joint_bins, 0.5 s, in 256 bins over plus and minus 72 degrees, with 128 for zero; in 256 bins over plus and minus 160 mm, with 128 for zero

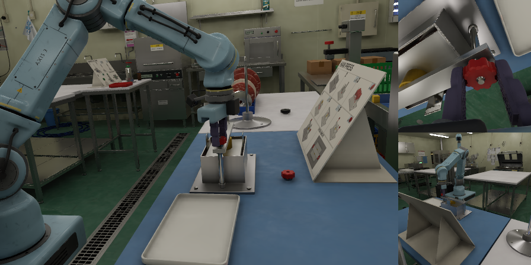R joints 33 35 -48 99 10 70 0, 275 -457 135, 0 0 -100, -94 34 0, 31. Torso joints 482. Camera -492 -551 364, 95 19 -27, 17 -98 -8

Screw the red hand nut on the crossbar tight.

116 144 97 127 146 144 203 80 128
